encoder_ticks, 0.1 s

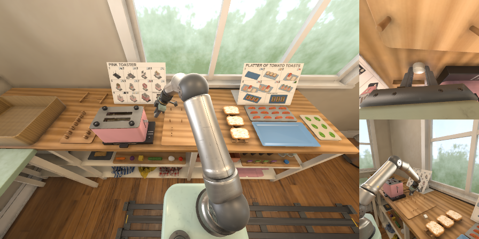R joints -20 49 1 82 39 50 74, 593 319 841, -8 49 -87, -99 -17 0, 30. Torso joints 474. Base. Camera 10 150 1480, 64 0 -77, 0 -100 0
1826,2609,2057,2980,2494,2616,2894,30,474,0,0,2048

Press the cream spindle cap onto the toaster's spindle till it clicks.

1823,2570,2052,3002,2492,2627,2913,0,474,0,0,2048
